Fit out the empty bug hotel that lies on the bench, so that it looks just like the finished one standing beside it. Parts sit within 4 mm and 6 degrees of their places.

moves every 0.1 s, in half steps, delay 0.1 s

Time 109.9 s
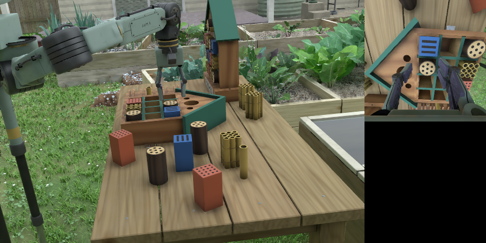C522 R485587540500600500401500485060e427536472

R540490406500470500500e480518476
R542496404500468500500e482516480
R542500404498468500500
R540504408498470498500
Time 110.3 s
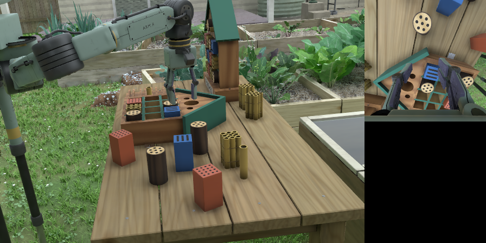C522 R494585520499600501407500463060e422538467

R538506412500472498500e494514490
R532508424500476500500
R522512448498482500500
R514516474498490498500
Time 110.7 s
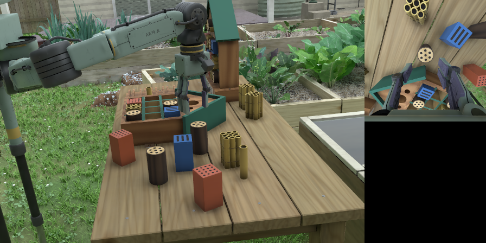C522 R501586502499600501416500446060e421542465

R506516492
R502512498
R500508500
hold
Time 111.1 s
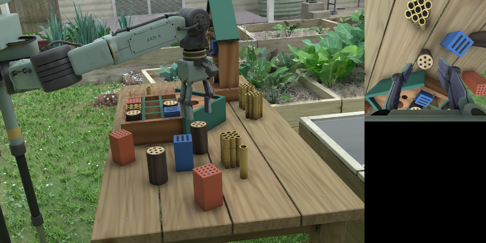C522 R502589500500600500417500444060e421544464

hold
hold
R500508502
R500518502
R500534500
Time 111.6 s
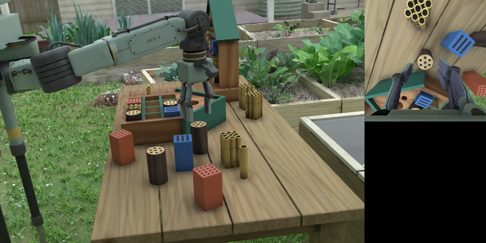C522 R502591500500600500417500444060e421546464

R500542500e500516496
R500536500e498510496
R500524502
R498512500
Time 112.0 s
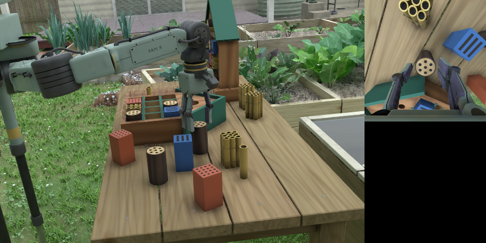C522 R502598500500600500417500444060e421548463

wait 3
R500500500500500500460
R500500500500500500460
R500500500500500500460
hold
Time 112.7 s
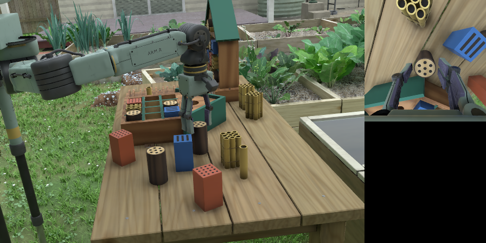C522 R502599500500600500417500444060e420549463

hold
R500500500500500500460
R500500500500500500460
R500500500500500500490
